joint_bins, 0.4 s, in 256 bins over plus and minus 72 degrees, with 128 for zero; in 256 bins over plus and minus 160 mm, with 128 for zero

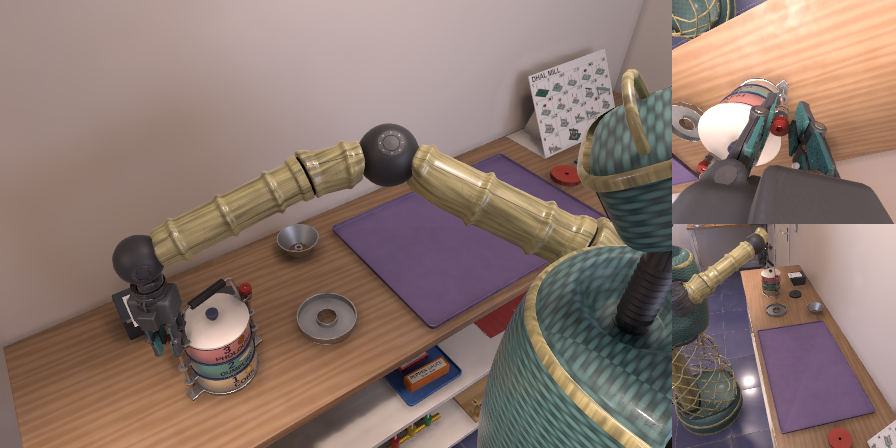R joints 110 -19 69 62 -59 -76 -62, 692 419 224, 0 0 -100, 71 71 0, 26. Torso joints 729. Base. Camera -46 583 1087, 59 -49 -65, -65 -76 -3

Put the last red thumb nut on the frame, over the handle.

129 127 125 126 132 130 146 1 128 128 128 128
